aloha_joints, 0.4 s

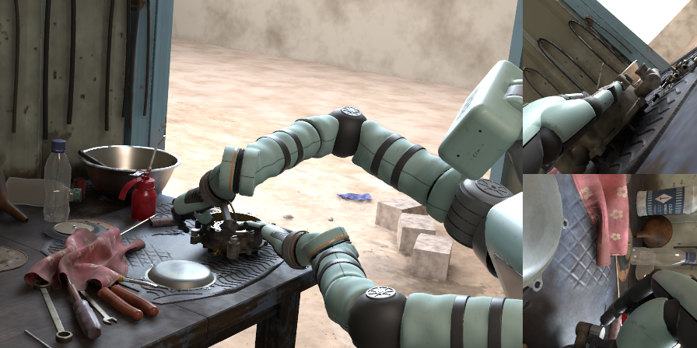R joints 127 83 -95 103 97 -120 96, 642 -404 48, -23 -57 -79, 92 -39 1, 9, tips 15 25 103, 13 56 106, 5 38 53. L joints 114 0 -74 72 24 -46 85, 530 -366 8, 33 -53 -78, -42 66 -62, 20, tips 58 -74 73, 26 -104 95, 5 -109 101. Torso joints 18. Camera 803 1079 545, -18 -95 -25, -98 16 9
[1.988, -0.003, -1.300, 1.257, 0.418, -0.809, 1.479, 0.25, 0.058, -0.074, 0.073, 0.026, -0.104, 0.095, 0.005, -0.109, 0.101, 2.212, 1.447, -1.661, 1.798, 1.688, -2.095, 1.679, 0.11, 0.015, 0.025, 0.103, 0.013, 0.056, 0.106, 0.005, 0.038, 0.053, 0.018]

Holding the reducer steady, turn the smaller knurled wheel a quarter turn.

[2.008, -0.014, -1.324, 1.225, 0.478, -0.802, 1.449, 0.06, 0.058, -0.074, 0.073, 0.023, -0.070, 0.105, 0.004, -0.109, 0.102, 2.289, 1.365, -1.699, 1.735, 1.862, -2.250, 1.837, 0.12, 0.013, 0.025, 0.104, 0.013, 0.056, 0.106, 0.005, 0.038, 0.055, 0.017]
